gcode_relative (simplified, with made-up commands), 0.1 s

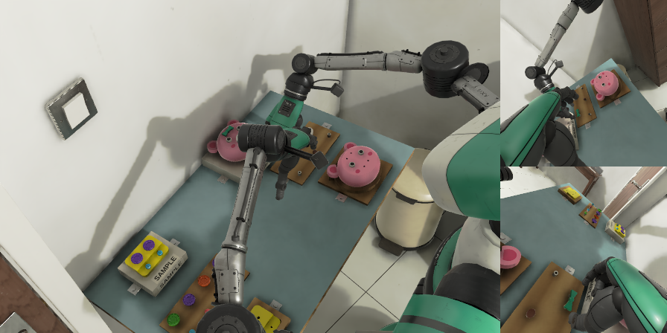R 589 -227 54, -1 4 -100, -1 100 4, 32, tips 15 14 125, 15 79 125, 6 43 74, -10 40 66, -22 39 59. L 455 -50 224, 0 0 -100, -11 99 0, 96, tips 15 28 114, 21 -121 114, 4 -123 115, -13 -122 111, -28 -117 92. Base. Camera 107 513 1044, 41 -49 -77, -82 -57 -7

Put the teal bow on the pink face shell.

T1 G91 G1 X0.0 Y0.2 Z-6.5
T2 G91 G1 X0.0 Y0.0 Z0.0 A0.0 B0.0 C0.0 S95.8
